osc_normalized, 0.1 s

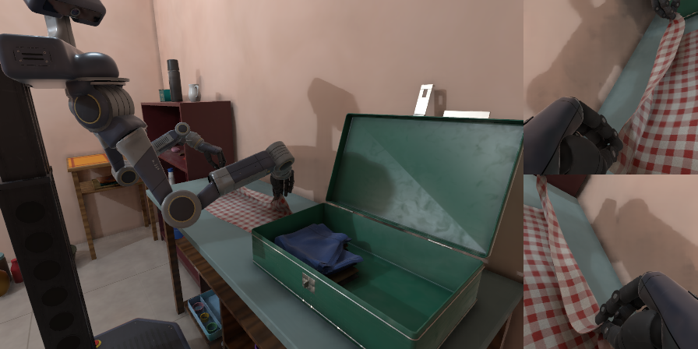R 573 -243 106, 16 18 -97, 64 73 24, 0, tips 16 47 121, 26 53 125, 4 54 125, -13 47 122, -28 50 109. L 533 148 125, 17 -15 -97, -72 66 -23, 0, tips 15 -51 120, 22 -55 125, 4 -52 124, -13 -49 121, -28 -51 109. Base. Camera 5 -975 450, 54 79 -28, 82 -57 -3

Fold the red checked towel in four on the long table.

[-0.026, -0.005, -0.018, 0.015, -0.016, 0.005, 1.00, 0.000, 0.000, 0.000, 0.000, 0.000, 0.000, 0.000, 0.000, 0.000, 0.000, 0.000, 0.000, 0.000, 0.000, 0.000, -0.041, -0.008, -0.025, -0.012, -0.015, 0.006, 0.99, 0.000, 0.000, 0.000, 0.000, 0.000, 0.000, 0.000, 0.000, 0.000, 0.000, 0.000, 0.000, 0.000, 0.000, 0.000, 0.000, 0.000, 0.000]
